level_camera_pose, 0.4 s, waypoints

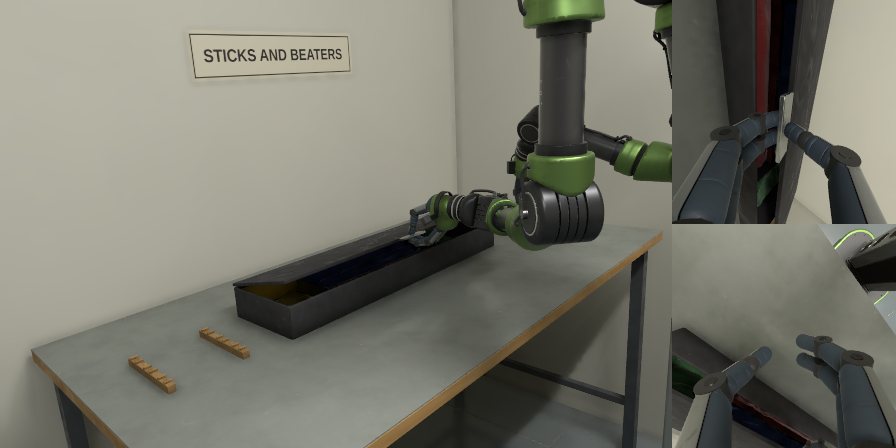R 463 332 1347, -1 100 0, 6 0 -100, 26, tips 0 -22 146, 12 22 147, -12 21 147. L 169 357 1302, -56 59 58, -41 -81 43, 1, tips 0 8 143, 12 -10 147, -12 -10 147. Base. Camera 1295, -2 24 97, 100 8 0
R616583587499600500506500400026t500500500i500500500m500500500 L542589576444559558459419543001t500500500i500500500m500500500 B500500500

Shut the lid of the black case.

R616583587500600500506500400026 L543597575442553561464415539000t500494499i500514494m500514494
